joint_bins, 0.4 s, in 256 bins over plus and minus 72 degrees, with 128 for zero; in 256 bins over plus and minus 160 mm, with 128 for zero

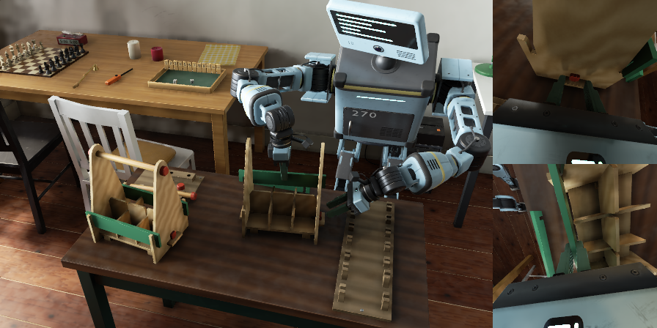R joints 137 46 -99 89 -76 88 -55, 569 -265 132, -1 10 -100, 99 13 0, 8. L joints 113 12 -85 67 -68 45 -43, 628 -102 70, 10 -79 -61, -99 -12 0, 36. Torso joints 316. Base. Camera 1781 -14 1010, -79 -25 -56, -28 96 -2

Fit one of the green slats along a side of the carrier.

127 128 128 129 127 126 129 0 128 128 128 128 128 128 128 84 128 128 128 128
